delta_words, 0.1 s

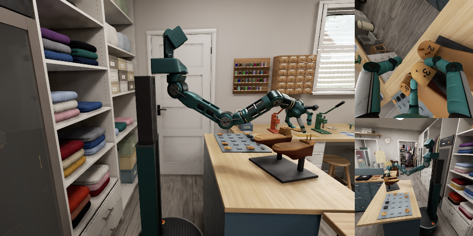R 662 263 942, 51 85 13, -85 52 -6, 61, tips 0 -39 153, 30 18 151, -37 21 153. Base. Camera 1433, 0 21 98, 100 2 0

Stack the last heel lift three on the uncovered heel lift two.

R right 21 down 3 near 21 tipnear 1 tipleft 1 close 14t500500500i494495498m508497499
